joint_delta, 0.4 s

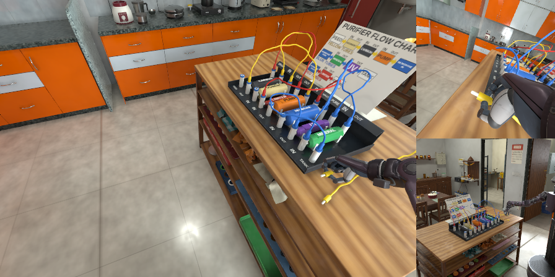R joints 30 47 -15 71 90 -68 -31, 533 -299 87, -6 41 -91, 88 44 14, 1, tips 15 31 89, 15 52 90, 5 37 53, -9 35 47, -18 35 43. Torso joints 745. Base. Head 10 46. Camera 130 11 608, 69 13 -72, 18 -98 0

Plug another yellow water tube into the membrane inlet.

R490548519631492494448499t502517489i503484490m500500500r500500500l500500500 B500500500
